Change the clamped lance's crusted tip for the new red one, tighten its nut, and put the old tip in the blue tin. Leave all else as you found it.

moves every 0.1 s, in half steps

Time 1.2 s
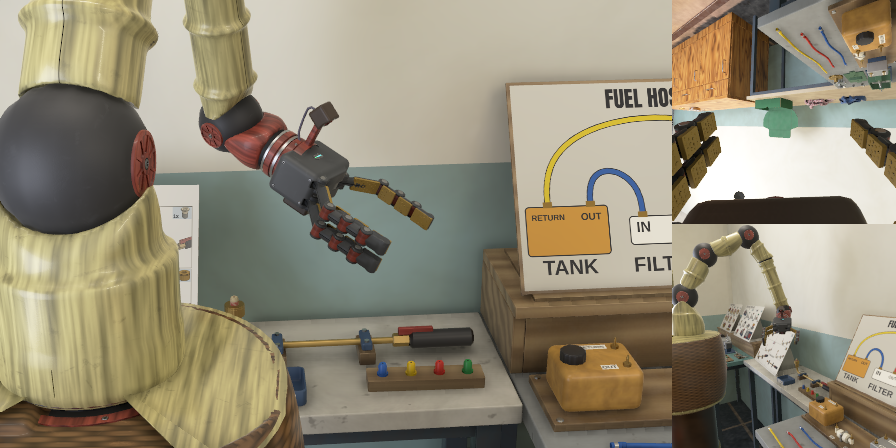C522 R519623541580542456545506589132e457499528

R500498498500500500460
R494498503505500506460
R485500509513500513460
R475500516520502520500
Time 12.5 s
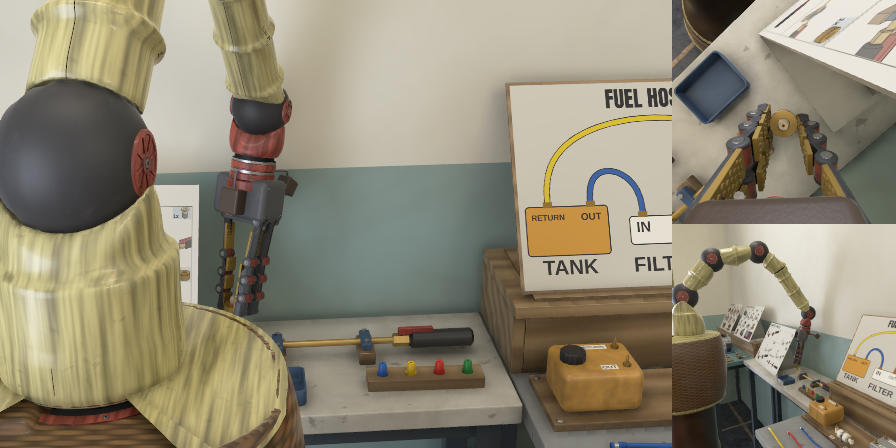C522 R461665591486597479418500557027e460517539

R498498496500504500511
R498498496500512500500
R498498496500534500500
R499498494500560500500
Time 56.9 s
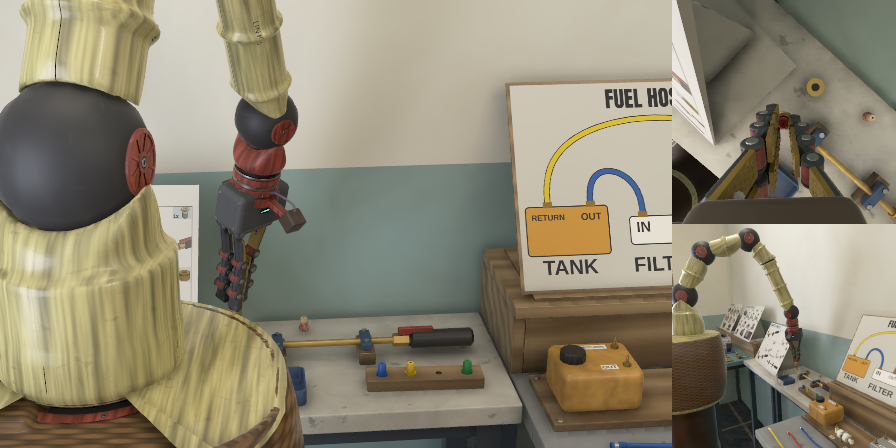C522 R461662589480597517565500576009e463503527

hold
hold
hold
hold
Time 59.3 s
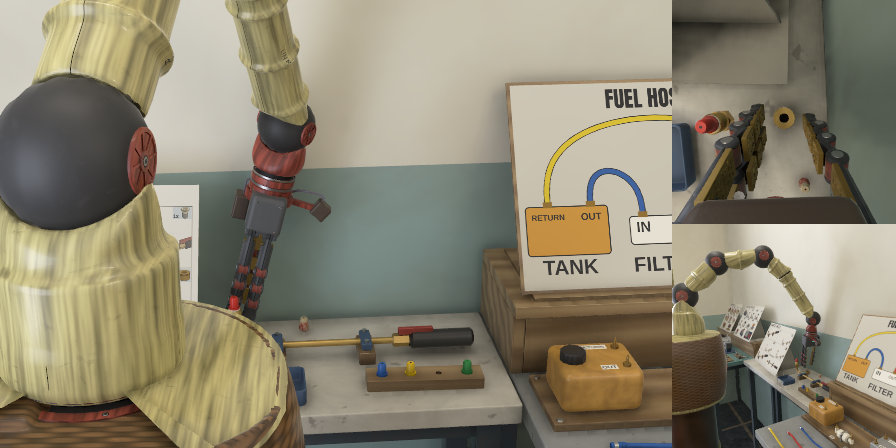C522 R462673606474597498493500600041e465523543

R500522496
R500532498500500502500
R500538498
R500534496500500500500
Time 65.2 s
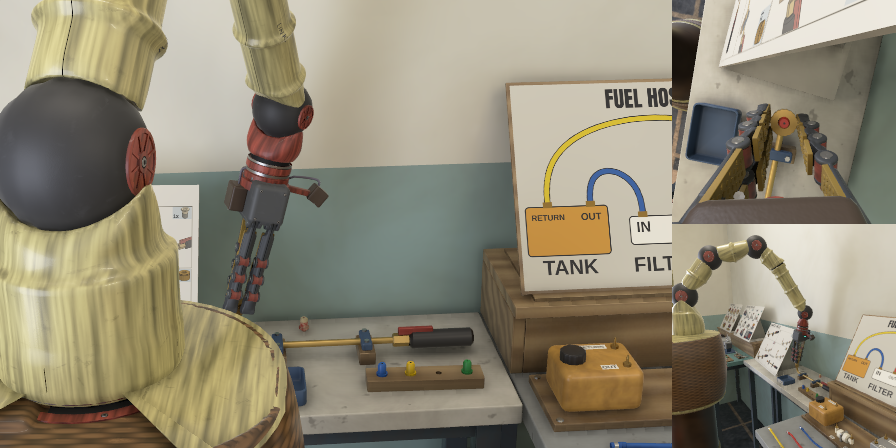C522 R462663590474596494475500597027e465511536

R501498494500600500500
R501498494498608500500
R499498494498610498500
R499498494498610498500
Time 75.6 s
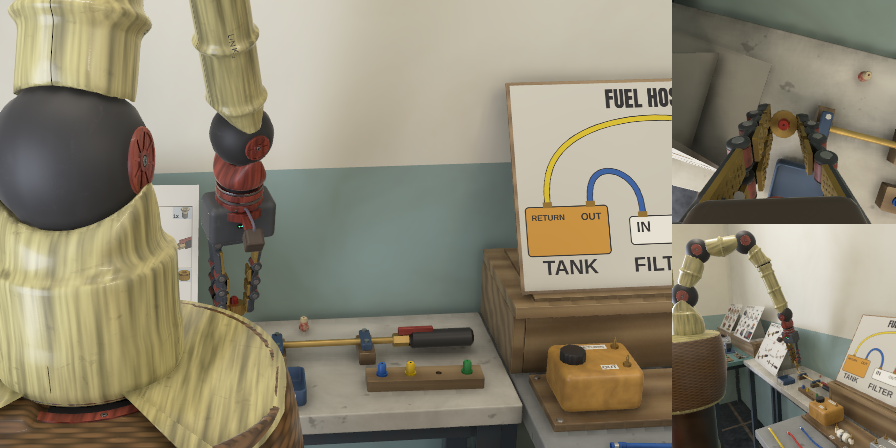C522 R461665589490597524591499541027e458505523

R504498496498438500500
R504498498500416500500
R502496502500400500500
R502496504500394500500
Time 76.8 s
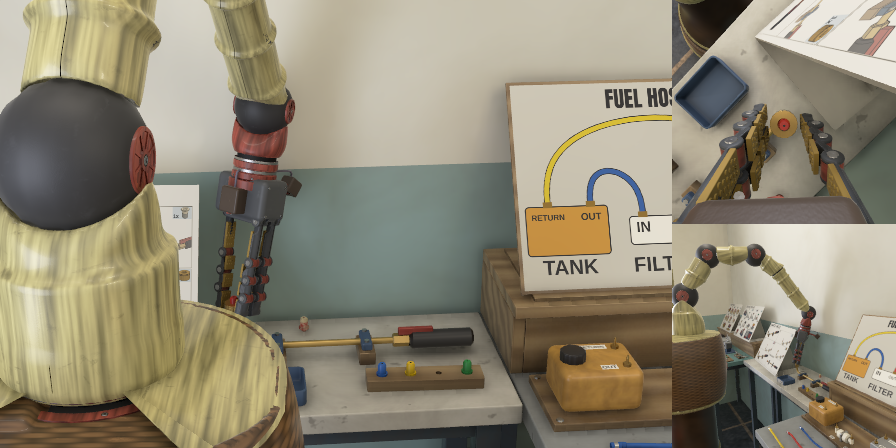C522 R461665591485597479419500559032e460520535

R500496498500500500500
R502498496500534500500
R502496496502562500500
R501496494500584500500
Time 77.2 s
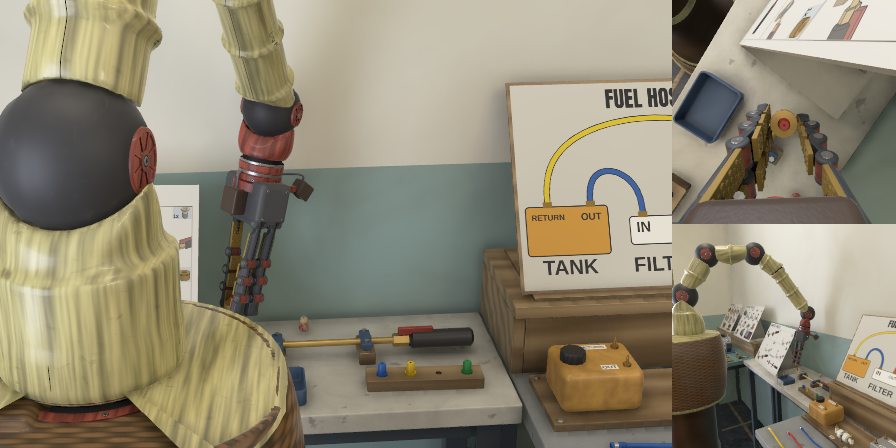C522 R461665590480597483435500576028e461519533

R501498494500600500500
R501498494498606500500
R501496492498608500500
R499496492498606500500
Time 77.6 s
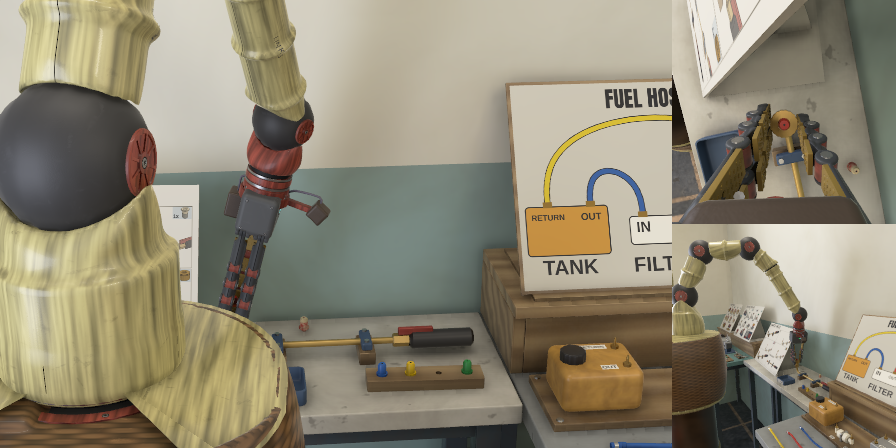C522 R461665589474596506518499598027e464514527

R499496492498606500500
R497496492498606500500
R497498492496604500500
R497496494498590502500
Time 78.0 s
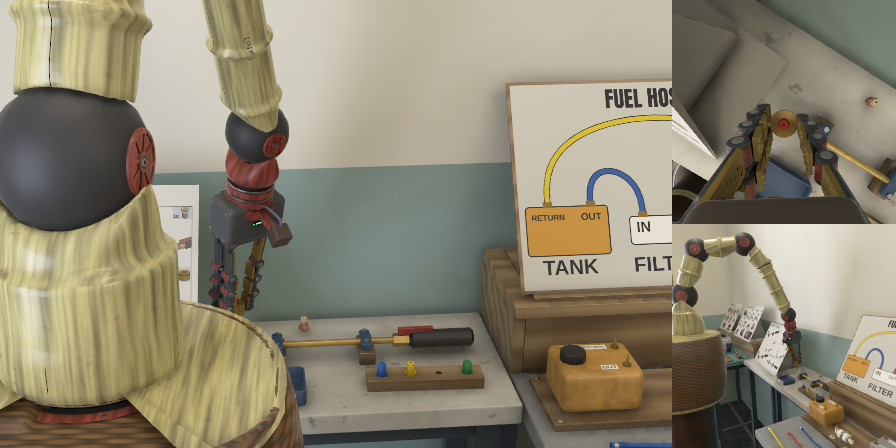C522 R461665589486597522582499557027e461508522

R497496494498572502511
R499496494498536502500
R502496496498500502500
R504496496498466502500
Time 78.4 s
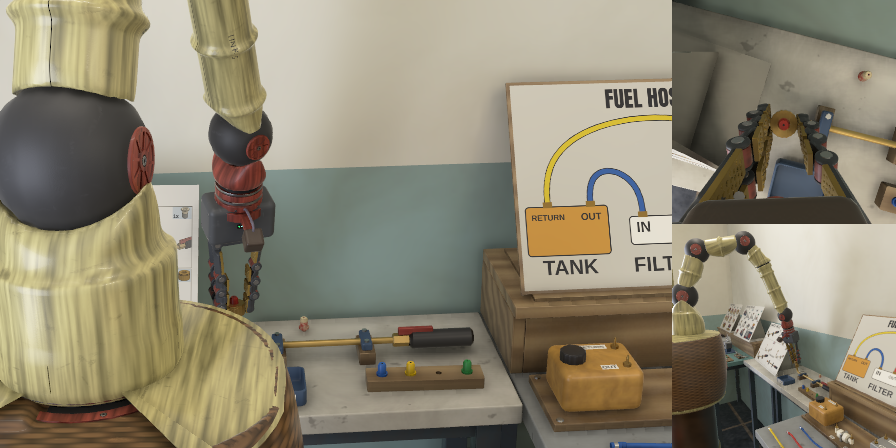C522 R461665589490597524591499541027e458506523

R504496498498438502500
R504496500500414502500
R502498502500400502500
R502500504500394500500
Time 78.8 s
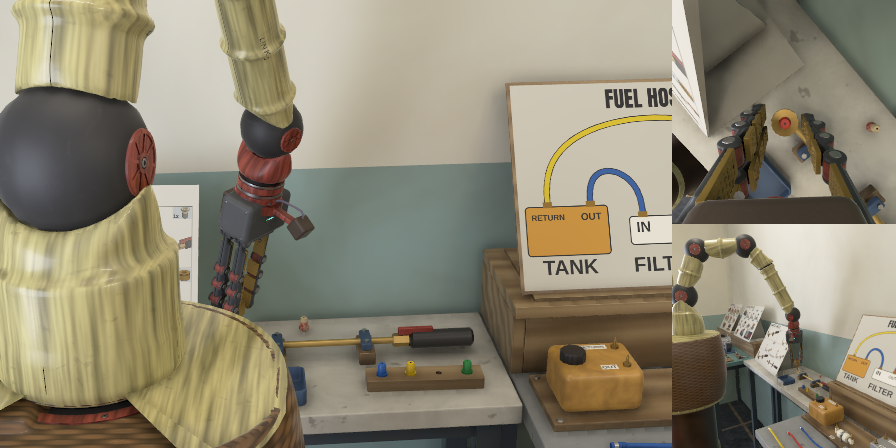C522 R461665589477597512547500589038e463510523

R500498504500394500500
R498496504500394500500
R498496502502394500500
R498496500502394500500
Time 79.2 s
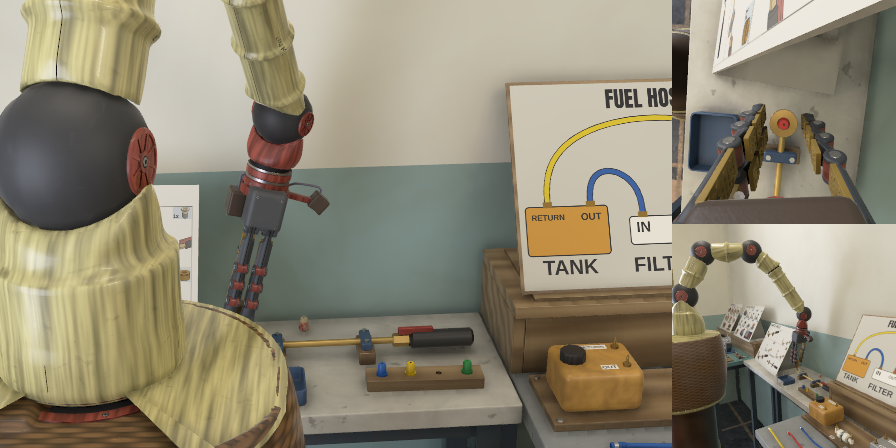C522 R462665590476597492467500595038e463517529

R496496500500396500462
R496496502500410500500
R496498500500430500500
R498498498500464500500
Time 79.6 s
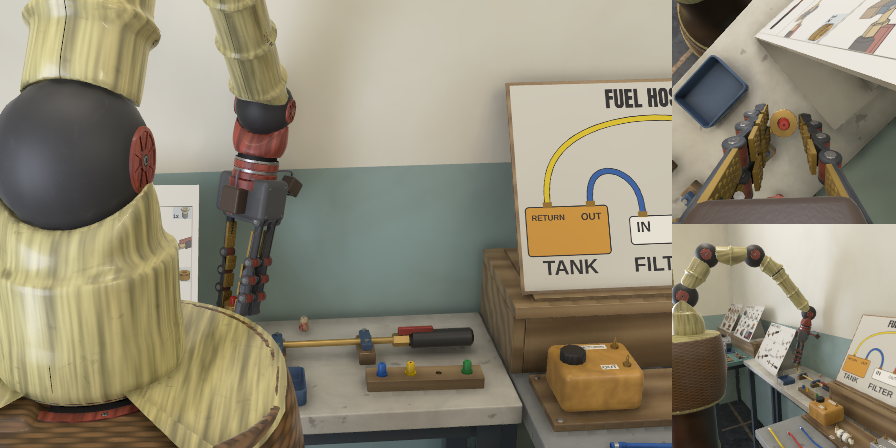C522 R461665591485596479419500559029e460521534

R500498496500500500500
R500498496502534500500
R502498496502562500500
R501498494500584500500
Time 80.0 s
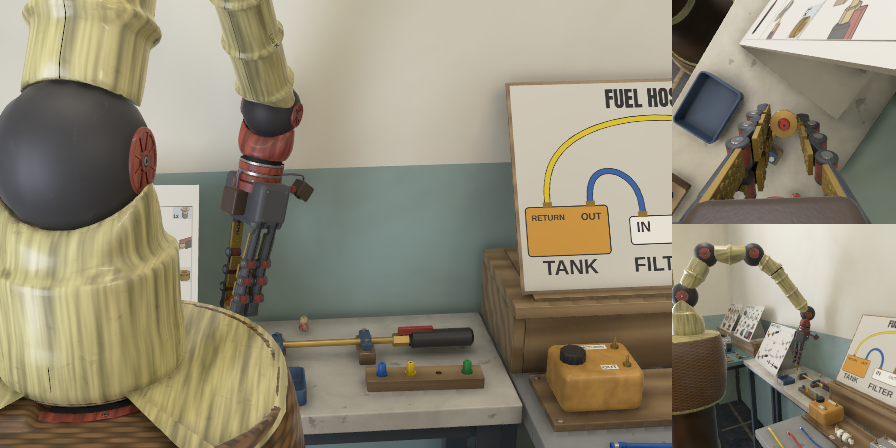C522 R461665590479597485442500581027e461520532

R501498494498600500500
R501498494498606500500
R501498492500606500500
R499496492498606500500
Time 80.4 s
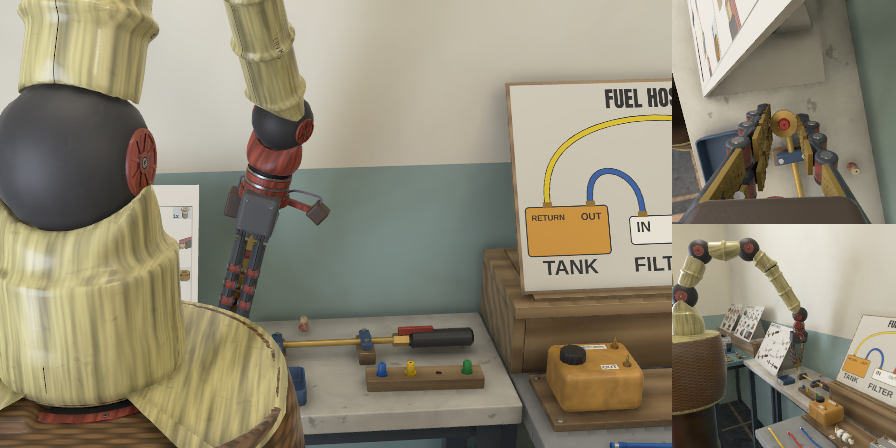C522 R461665589475597505517499598027e464515526

R499496492498606500500
R497496492498606500500
R497496492498604500500
R497496494498592500500
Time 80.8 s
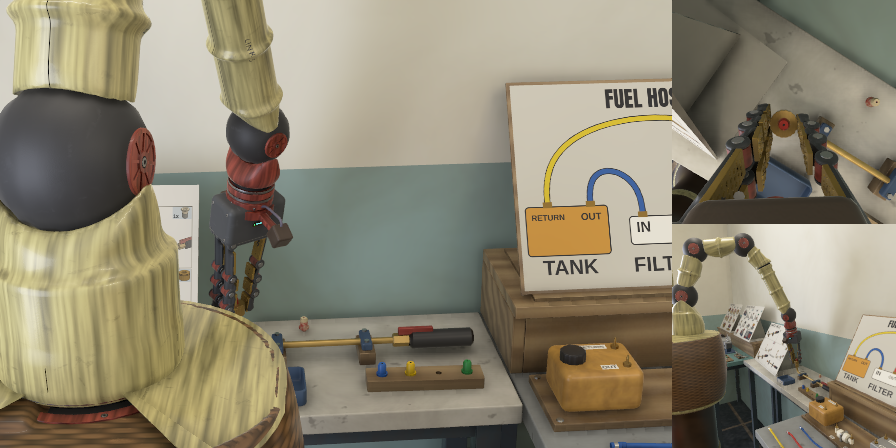C522 R461665589486597522583499557027e460509521

R497496494498572502500
R499496494500540502500
hold
hold
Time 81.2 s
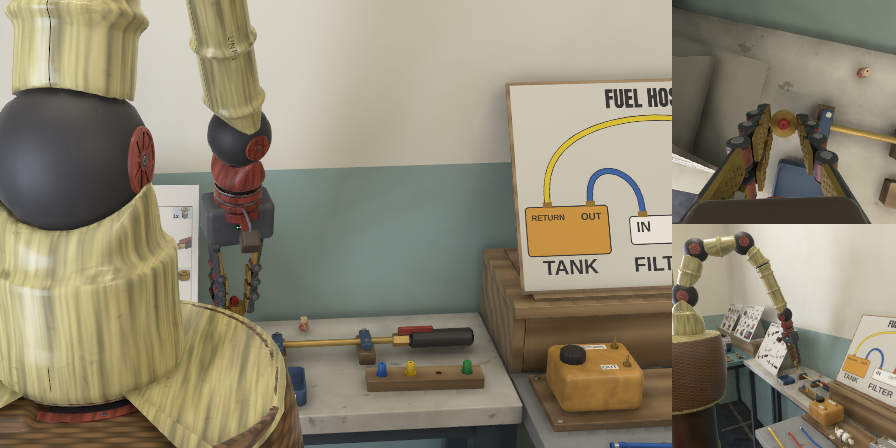C522 R461665589492597525594499534027e458506522

R502496496498496500511
R502496496498486500500
R502496496500464500500
R504496498500438500500
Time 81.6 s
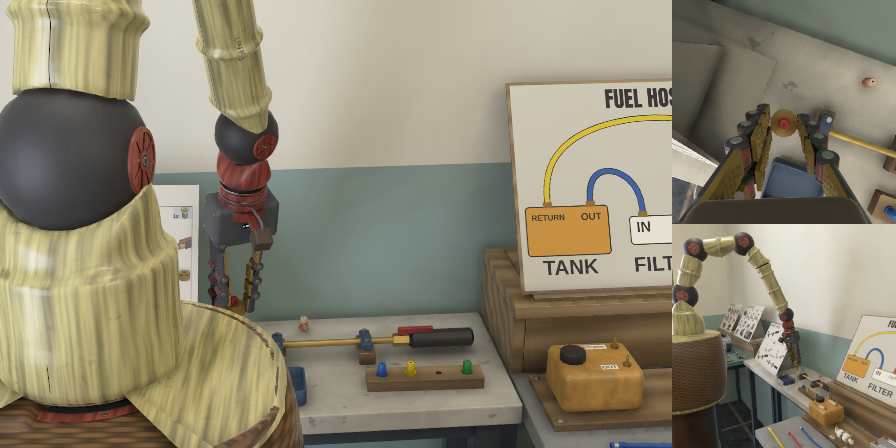C522 R461665588487597522586500551032e459507521

R504496500500414500500
R502498504500400500500
R502500504500394502500
R503498506500394502500
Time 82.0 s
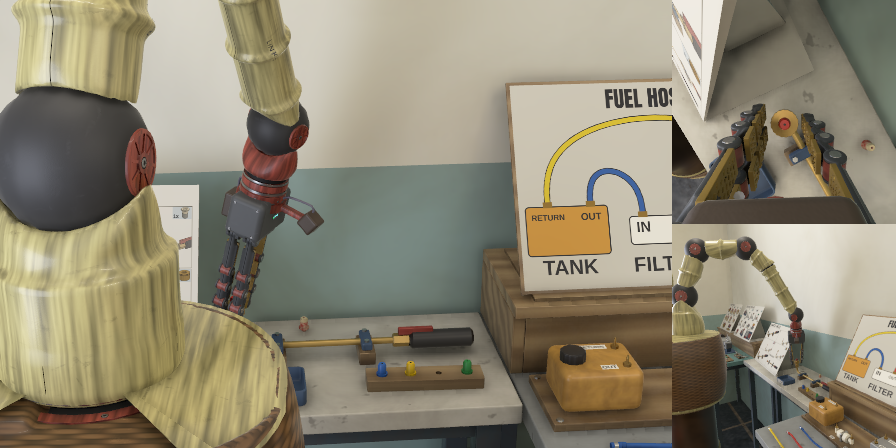C522 R462666589475597507527500596038e463513523

R500496502500394500500
R498496502502394500500
R496496500502394500500
R494496501500396500462
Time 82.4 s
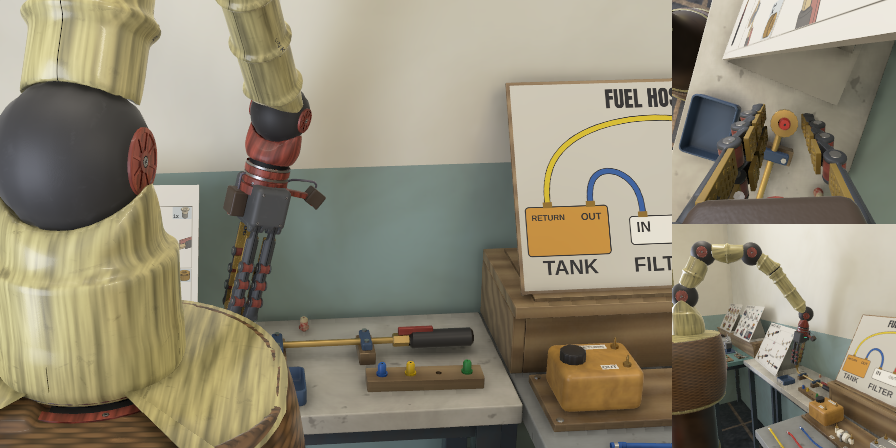C522 R462665590478597487449500586038e463519529

R496498500500410500500
R496498500500430500500
R498496498500464500500
R500496498502500500500
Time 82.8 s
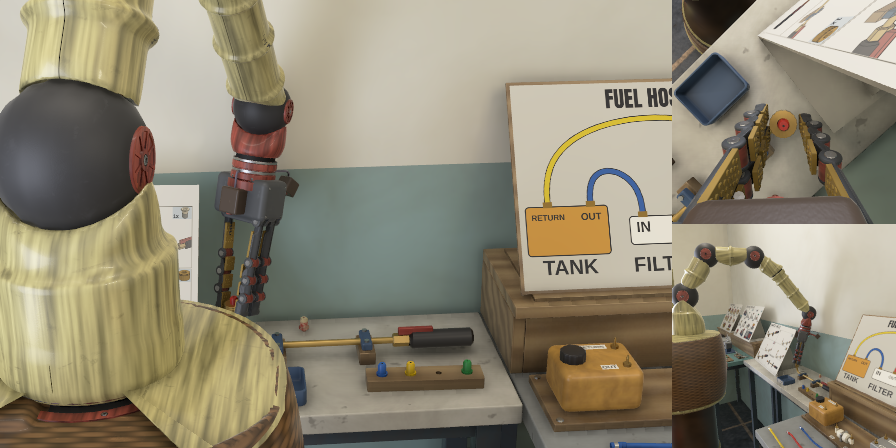C522 R461665591485596478419500558029e459523533

R502496496502534500500
R502496496500562500500
R502496496500584500500
R501496494500600500500
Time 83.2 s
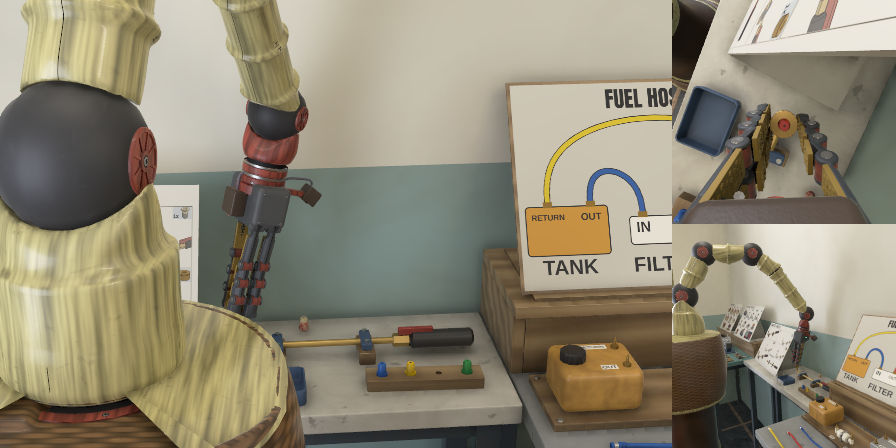C522 R461665590476597490458499591027e462520530

R501496494498606500500
R501496494498608500500
R499496492498608500500
R499496492498606500500
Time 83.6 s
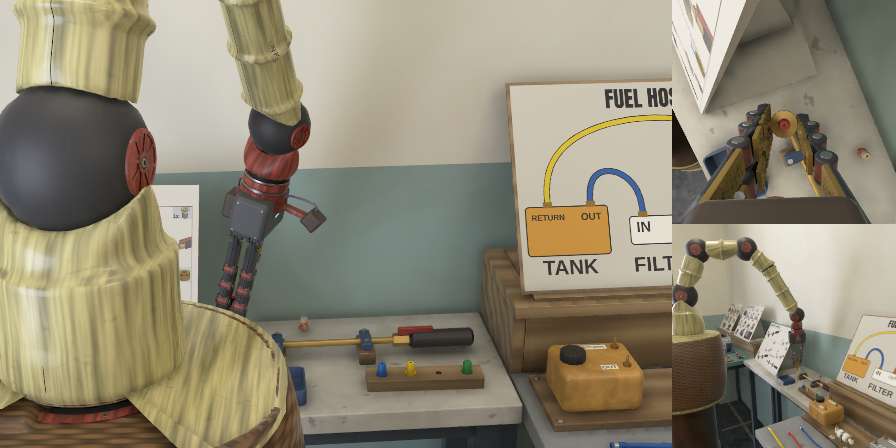C522 R461666589476597511538499593027e463514523

R499496492498606500500
R497496492498604500500
R497496492498590500500
R499496494498570502511
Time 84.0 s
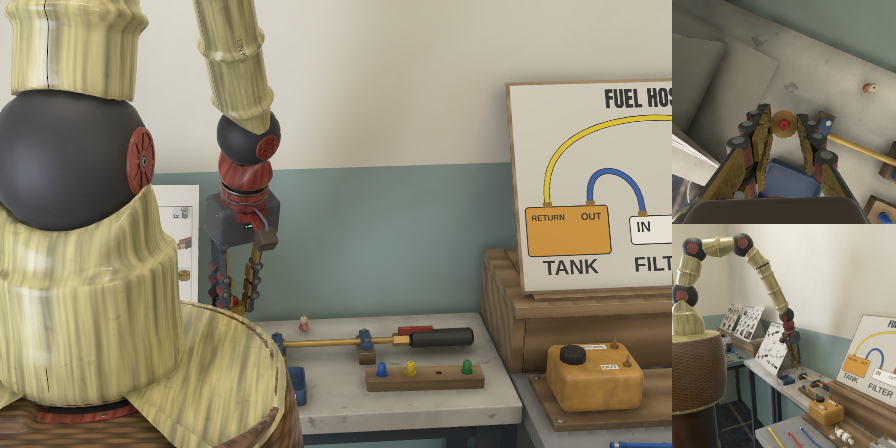C522 R461666589488597523586499550027e459508520

R499496494498536502500
R501496494498502500500
R504496496498466502500
R504496498500438502500
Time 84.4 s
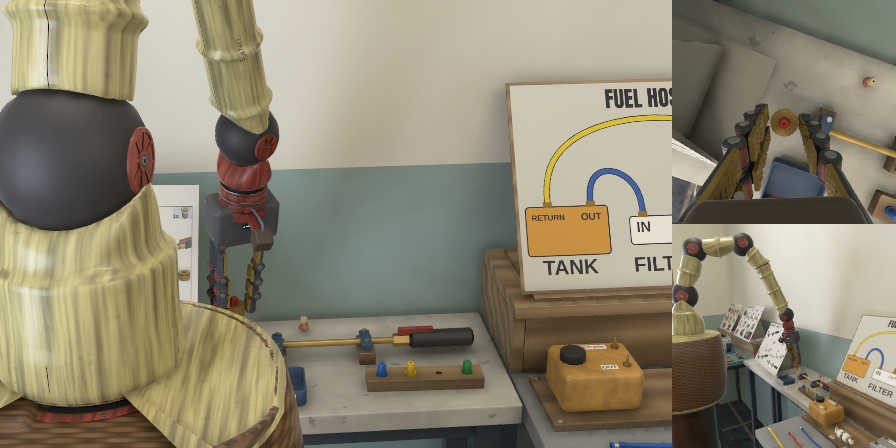C522 R461665588487597522586500551036e459508520

R504496502500416500500e523526514
R502498502500400500500
R503498506500394500500
R500498502500394500500
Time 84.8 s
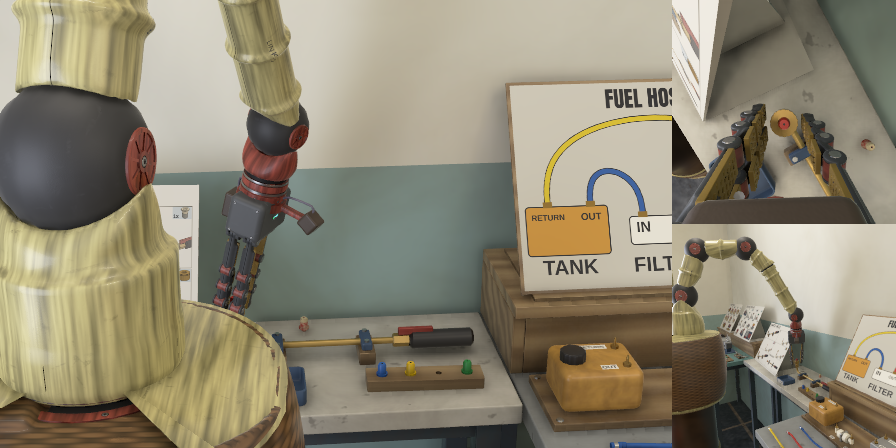C522 R462666589475597507528500596038e463513523

R498496502500394500500
R498496502500394500500
R496498502500394500500
R496498500500396500462
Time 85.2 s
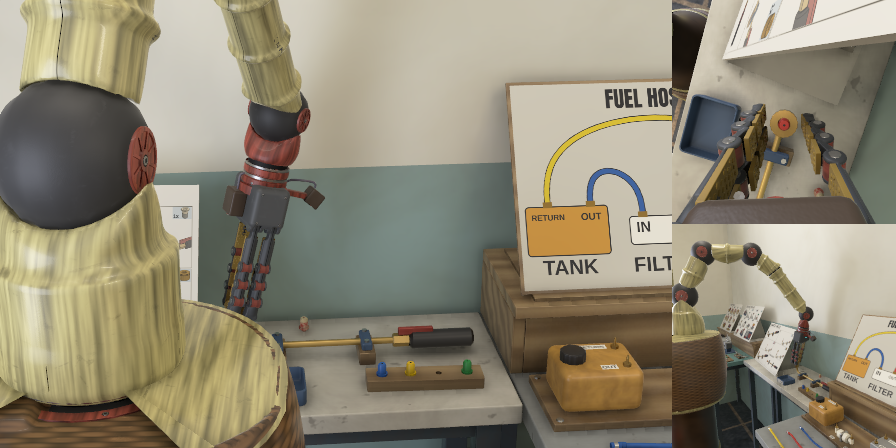C522 R461666590478597486449501586038e462520529

R496498500500410500500
R496496500502430500500
R498496498502464500500
R500496496500500500500
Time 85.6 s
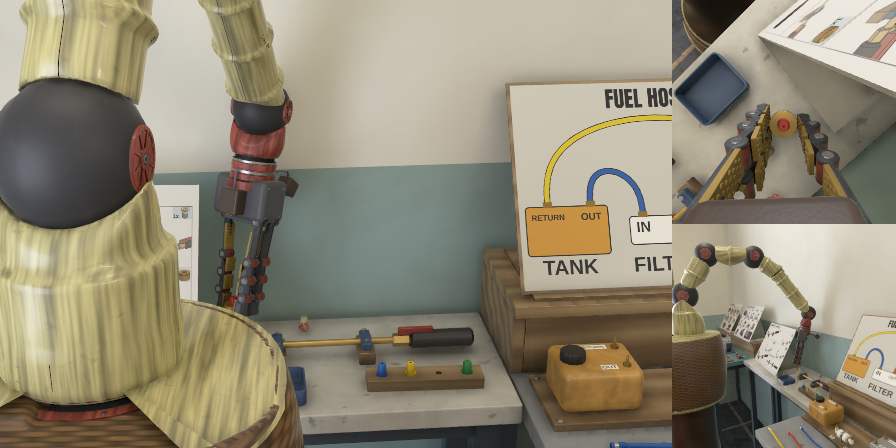C522 R461666590485597479419500558028e459522533

R502496496500534500500
R502496496500562500500
R502496496500584500500
R503496494500600500500
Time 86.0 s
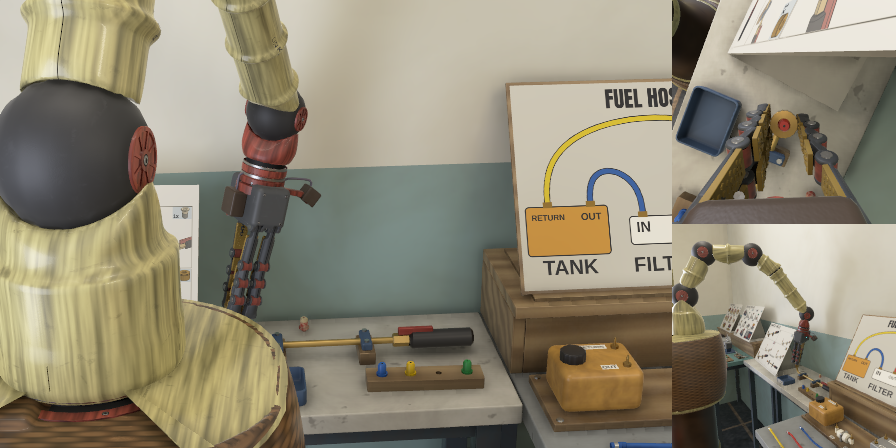C522 R461666590477597489458500591027e462520530

R501496494500606500500
R501496494500606500500
R499496492498606500500
R499496492498608500500
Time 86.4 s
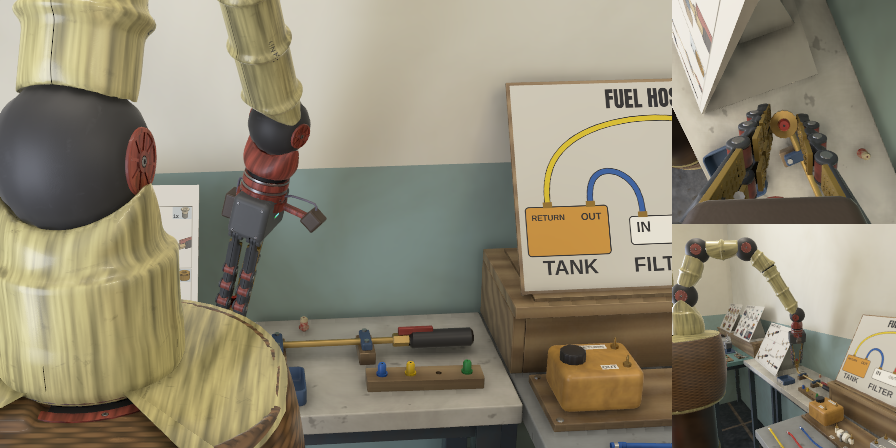C522 R461666589475597508527499596027e463514523

R499496492498608500500
R497496492498604500500
R497496492498590502500
R499496494500572502500
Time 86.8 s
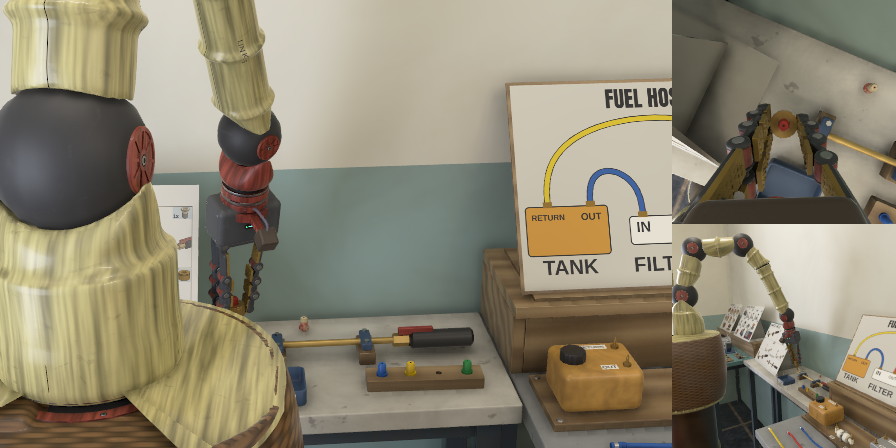C522 R461666589489597523590499545027e459509520

R499496494500540502500
R501496494500514502500
hold
hold
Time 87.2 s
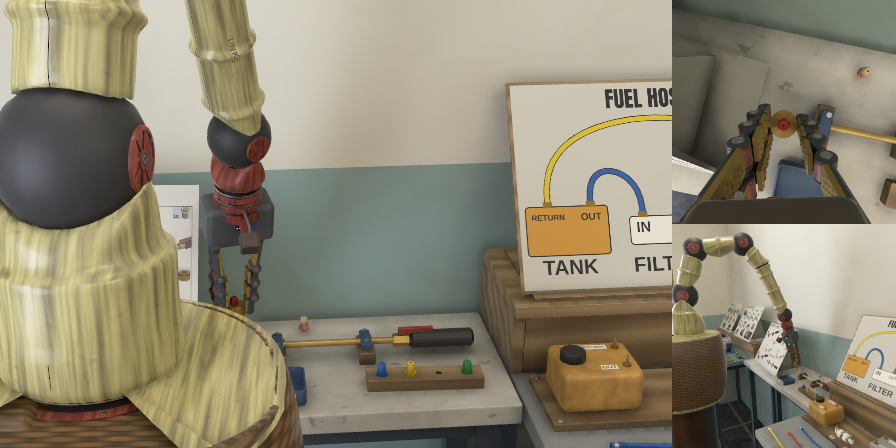C522 R461666589492596525594499533027e457507521

R502496496498494500511
R502496496498486500500
R502496496500464502500
R504496496500438502500
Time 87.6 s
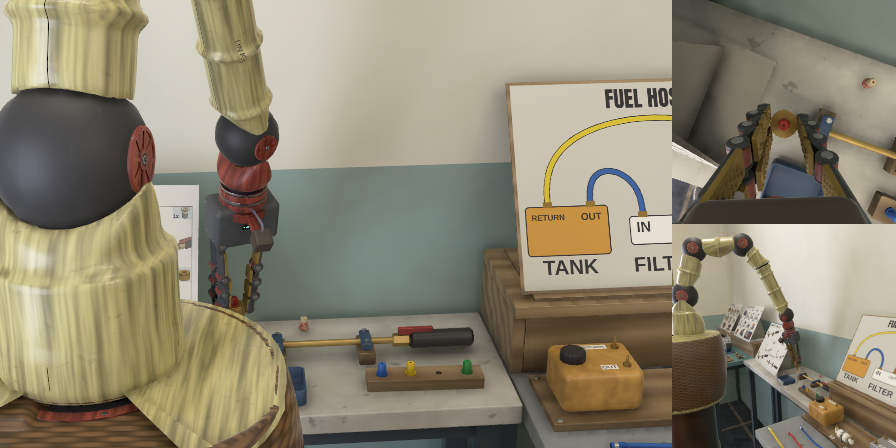C522 R461666588487597522586500551030e459508520

R504496498500416500500
R502498504500400500500e522532524
R503498506500394500500
R503498506500394500500
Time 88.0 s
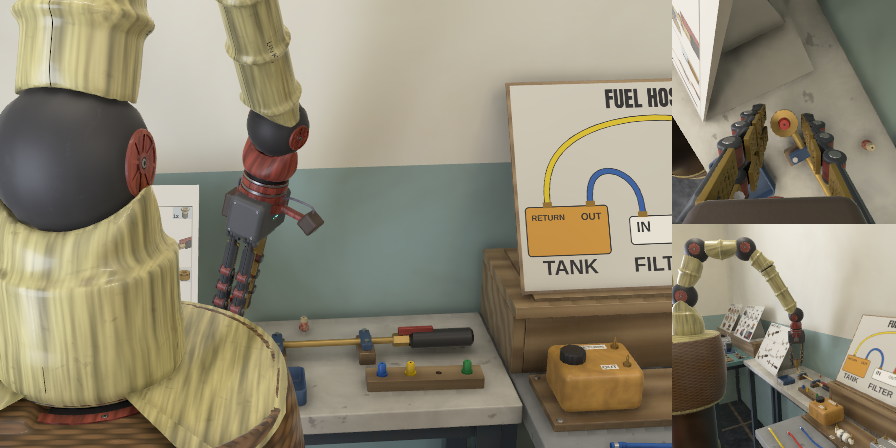C522 R462666589475597507528500596038e463514522

R500496502500394500500
R498496500500394500500
R496496500502394500500
R496498502502396500462
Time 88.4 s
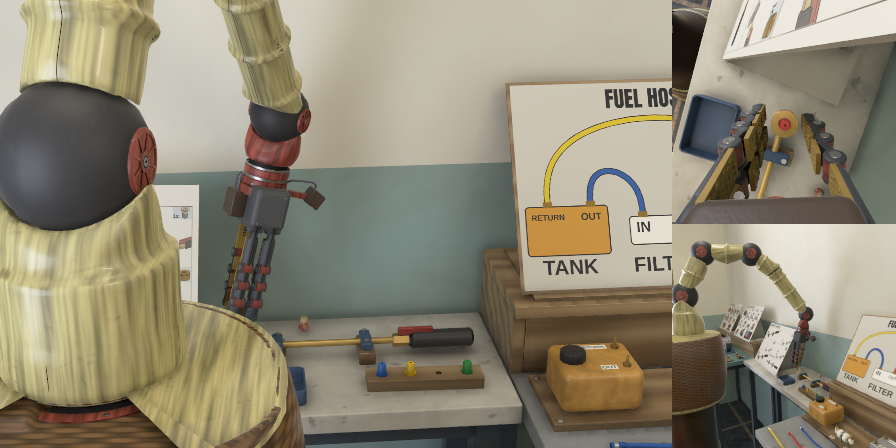C522 R462666590476597489458500591038e462520529

R496498502500410500500
R496496500500430500500
R498496498500464500500
R500496496500500500500
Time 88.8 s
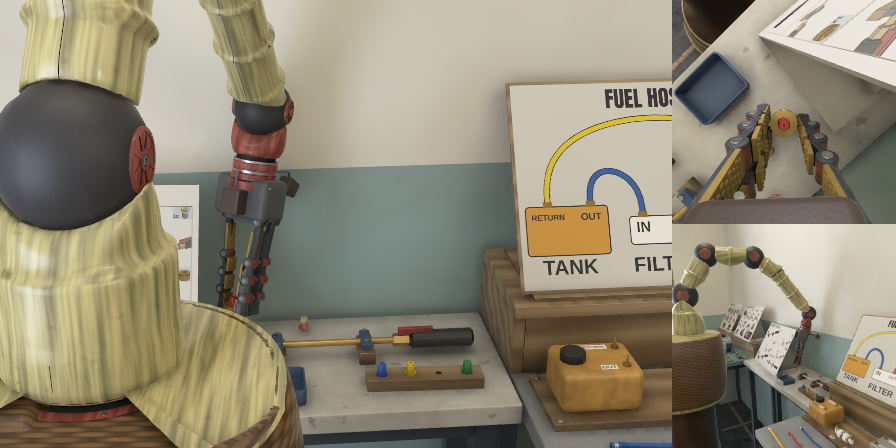C522 R461666591485597479419500558028e459523533

R500496496500534500500
R501496494500562500500
R501496494500584500500
R501496492500600500500
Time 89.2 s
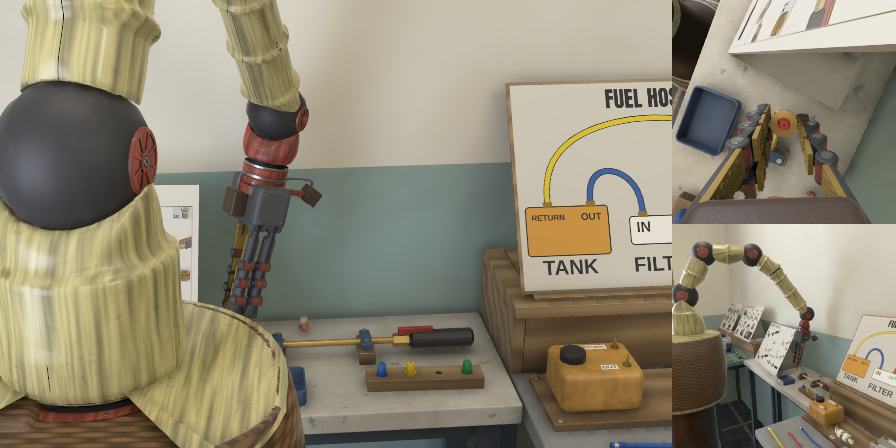C522 R462666590477597489458500591027e462521530

R501496492500606500500
R499496492500608500500
R499496492500606500500
R497496492498606500500
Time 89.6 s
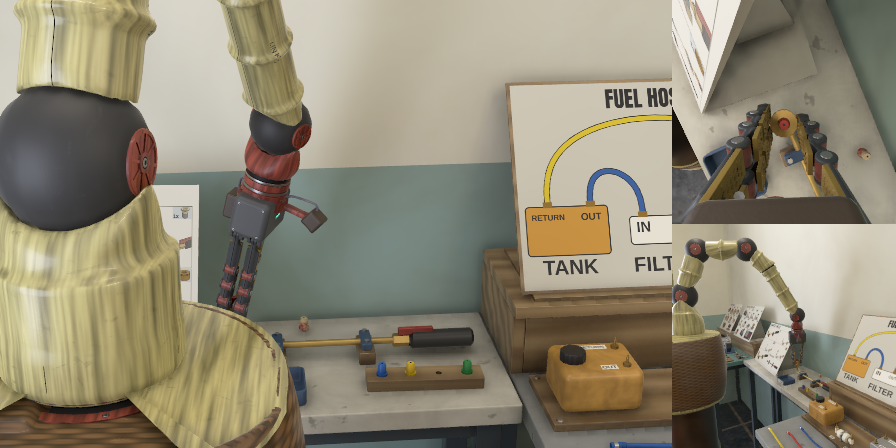C522 R462666589476597510537500593027e463515523

R497496492498608500500
R497496492498604500500
R497496494498590500500
R497496494500572500511
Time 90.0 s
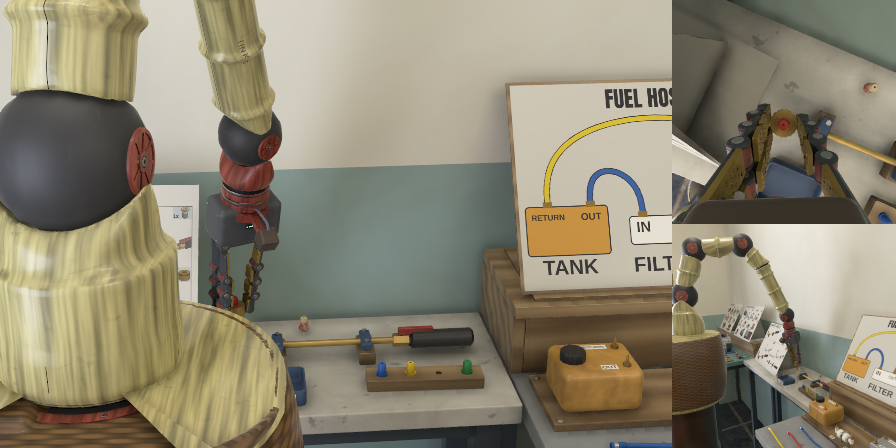C522 R461666589487597522586499551027e459509520

R500496496500538500500
R500496496500502502500
R502496498500466500500
R504496498500438500500
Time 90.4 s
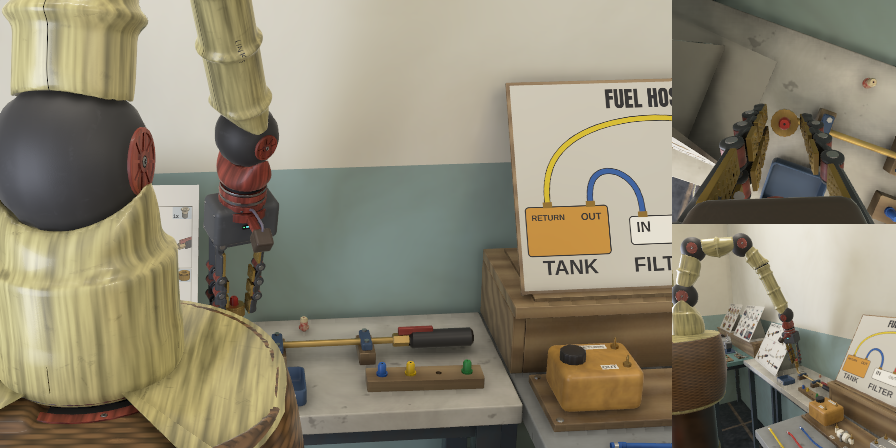C522 R461666588489597523589500546035e458509519

R504498502500416500500e523526514
R504498504500402500500
R502498504500394500500
R500498502500392500500
